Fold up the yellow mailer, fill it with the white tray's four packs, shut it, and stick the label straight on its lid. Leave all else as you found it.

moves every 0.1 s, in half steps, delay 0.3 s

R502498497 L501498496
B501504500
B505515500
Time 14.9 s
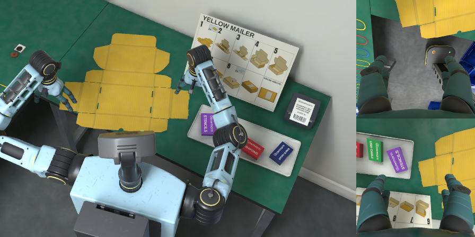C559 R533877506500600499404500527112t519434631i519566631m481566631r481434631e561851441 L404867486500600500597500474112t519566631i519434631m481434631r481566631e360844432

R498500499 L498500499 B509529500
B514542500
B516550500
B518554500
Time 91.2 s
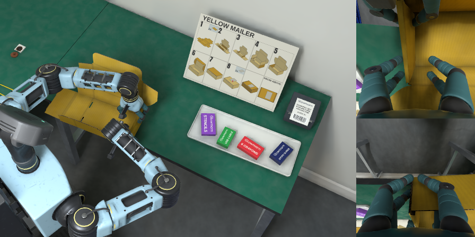C559 R468916470514595529410500544006t519489631i519512631m481514633r481486632e506853394 L474906496505600504408503540050t519533631i519467631m481467631r481533631e397863506

Rm500484493r500512496
Rm500483492r500512495
Rr500513495 L500498497
L500502497t500495500i500505500m500505500r500495500
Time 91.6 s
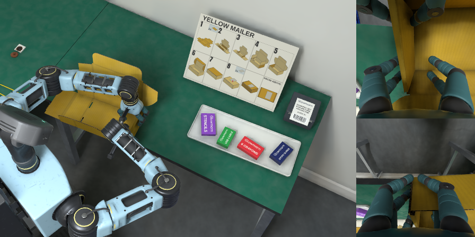C559 R468916470514595529410500544006t519489631i519512631m481514632r481486632e506853394 L474909496505600504408504540050t519533631i519467631m481467631r481533631e396864506

Rm500482492r500514494 L501512496500498500500
L504522495t500495500i500501500r500495500
Rm500481491r500515494 L504526495t500495500i500499500m500499500r500495500
L507524495t500495500m500499500r500495500
Rr500516493 L507520495t500495500r500495500
Rm500480491 L508516493t500495500r500495500
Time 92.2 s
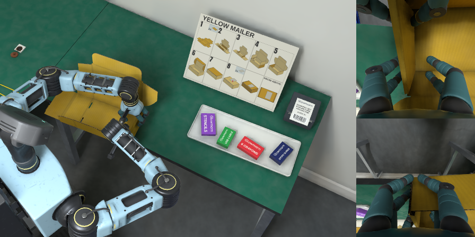C559 R468916470514595529410500544006t519489631i519512631m481514632r481486632e506853394 L474911495505600504408504539043t519528631i519469631m481471631r481529631e396865505

Rr500517493 L508510493t500495500r500495500
Rm500480490 L508504493t500495500r500495500
L507500495500500500500t500495500r500495500
Rm500479490r500518492 L507498495t500495500r500495500
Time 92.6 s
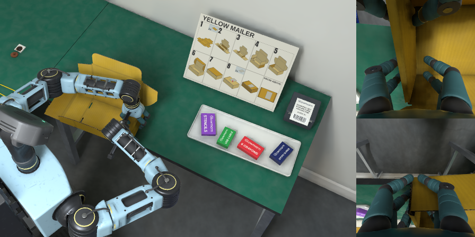C559 R468916470515595528410500544006t519489631i519512631m481513632r481486632e506853394 L475914495505600503408503539038t519522631i519468631m481470631r481523631e397866504

L508498496t500495500r500495500
Rm500479490r500519492 L507498495t500495500r500495500
L507498495t500495500r500495500
Rr500520491 L505498497t500495500r500495500
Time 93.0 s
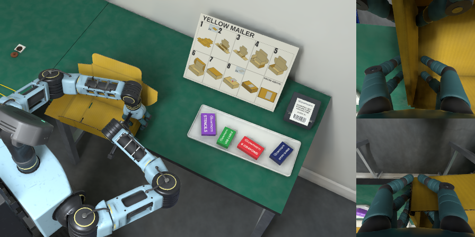C559 R468916470515595528410501544006t519489631i519512631m481513631r481486632e506853394 L477915494505600503408503539032t519516631i519468631m481470631r481517631e399866504

Rm500479489 Lt500500499r500495500
Rm500479490r500520491 Lr500495500
Rr500520491 L500500497r500495500
Rr500520491 Lt500492497i500511498m500511498r500490495
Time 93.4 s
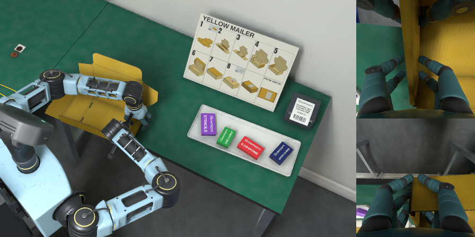C559 R468916470515595528410501544006t519489631i519512631m481511631r481487632e506853394 L478915494505600503408503539027t519511632i519468631m481470631r481512631e400866503

Lt500484493i500524493m500524493r500479488
Rr500520491 Lt500478489i500535487m500534487r500470480
Li500527489m500526489r500476484
Rm500483491 Li500518492r500481487
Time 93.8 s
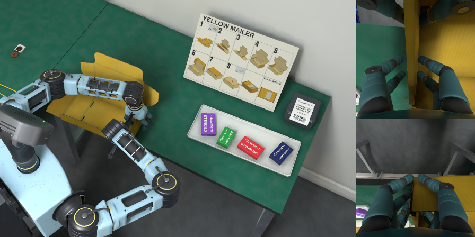C559 R468916470515595528410501544006t519489631i519512631m481510631r481489631e506853394 L478915494505600503408503539021t519509629i519472630m481474630r481507630e400866503

Lt500487493
hold
Rm500484491
hold
Rm500484492
Rr500519492
Rm500485492 Lt500493496i500510496m500514495r500489494
Rm500485493 Lt500499500i500501500m500501500r500499500
Lt500502500i500498500m500498500r500502500
Rm500485493 Lt500504500i500496500m500496500r500504500
Rm500485493r500518492 Lt500504500i500496500m500496500r500504500
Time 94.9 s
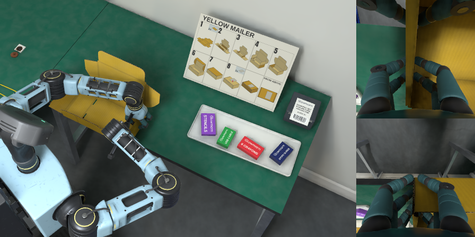C559 R468916470515595528410500544006t519489631i519512631m481509630r481489631e506853394 L478915494505600503408503539004t519503627i519483628m481481629r481501627e399866503

Rm500485493 Lr500503500
Rm500485493r500517492 Lt500506501i500500501m500499500r500507501
Lt500509502m500502501r500511502
Rm500486493 Lt500510502i500502502m500504501r500512503
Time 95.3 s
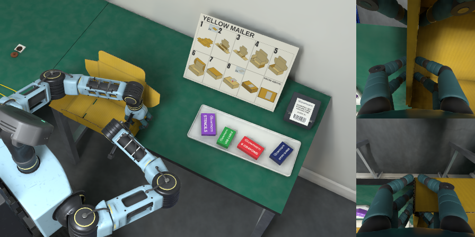C559 R468916470514595528410500544006t519489631i519512631m481510631r481490631e505853394 L478915493505600503408504539012t519508628i519479628m481477629r481505627e400866503

Rr500516492 Lt500507502m500504502r500510503
Lt500504501i500500502
Lt500502501m500501501r500504501
L498484499
